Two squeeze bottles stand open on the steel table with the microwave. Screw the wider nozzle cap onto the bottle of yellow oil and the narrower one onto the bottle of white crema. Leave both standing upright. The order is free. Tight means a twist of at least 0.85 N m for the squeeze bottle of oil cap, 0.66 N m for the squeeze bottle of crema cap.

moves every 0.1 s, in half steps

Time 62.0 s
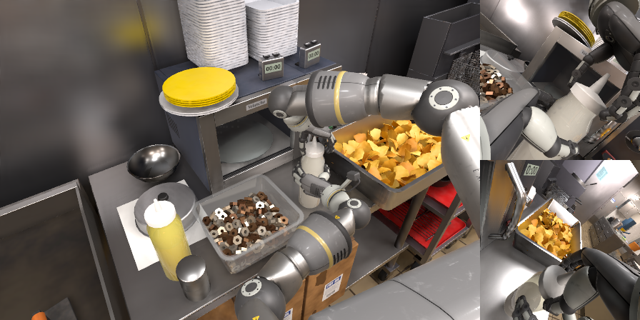C541 R539639415500600500595500532049t513511605i518574606m503573605r490571602l477573591e580580362 L540655415520516597598500480059t513494605i517422606m503422605r489423602l477426592e498652315

Rr500494500l500493500
hold
hold
hold
hold
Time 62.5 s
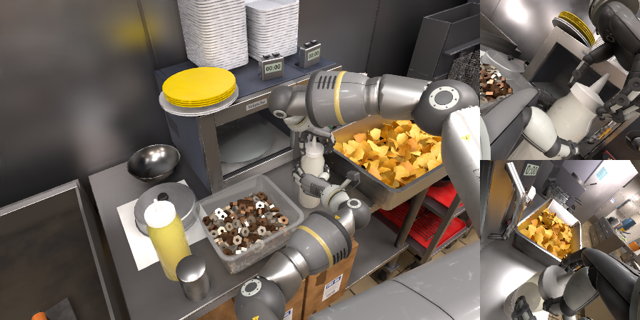C541 R539639415500600500595500532048t513510605i518572605m503571605r490565602l477566591e580580362 L540655415520516597598500480059t513494605i518422606m503422605r489423602l477426592e498652315

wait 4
Lt501463491l501501500
hold
hold
R500500500500510500500
R502500500500520500500
R500500502500524500500
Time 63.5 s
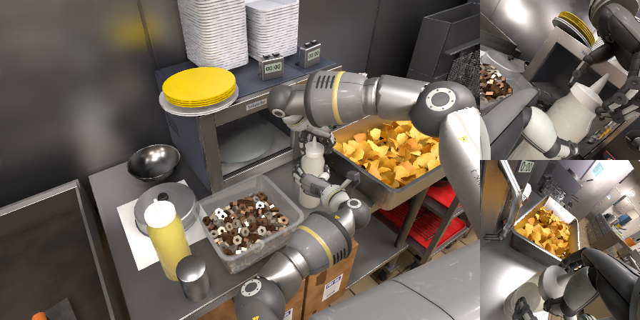C541 R540639415500600500597500525048t511510605i519572605m503571605r490565602l477566591e579581363 L540655414520516597598500480059t513494605i518423606m503422605r489423602l478427592e498652315

R500500500500524500500
R500500500500522500500t508534490i497478496m501488498
R500500500500520500500
R500500500500518500500t512534491m500488498
R500500500500516500500
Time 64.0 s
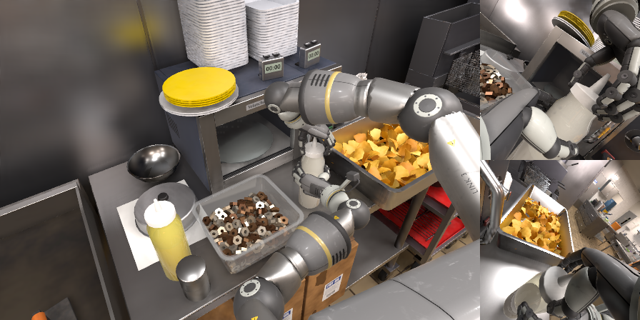C541 R540639415500600500600500507048t506511604i520571605m504572605r490565602l477566591e575583363 L540655414521516597598500479059t512494604i518423606m503422605r489423602l478427592e497652315

R500500498500512500500t515534491
R500500500500510500500
R500500500500508500500t517535490
R500500500500508500500
R500500500500508500500t518535490
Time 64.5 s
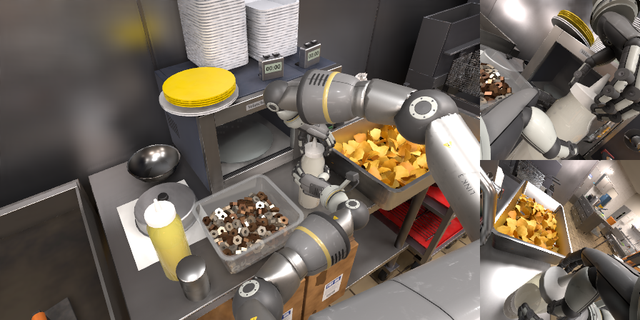C541 R540639415500600500600500501048t506511604i520571605m504572605r490565602l477566591e574584363 L540655414521515596598500478059t511494604i518423606m503422605r489423602l478426592e497652315

R500500500500508500500t519535489
hold
R502500500500506500500t520536489i496478496m499488498
Lt504464492i499517500r501507500l499502501
hold
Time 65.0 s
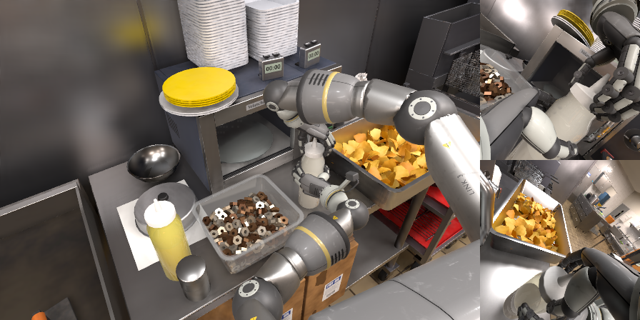C541 R540639415500600500600500500048t507511604i520571605m504571605r490565602l477566591e574585364 L540655415522515596598500478059t511494604i518423606m503422605r489423602l478426592e497652315

R500500500500508500500t520536489
R502500500500516500500
R502500500500522500500
hold
R500500502500510498500
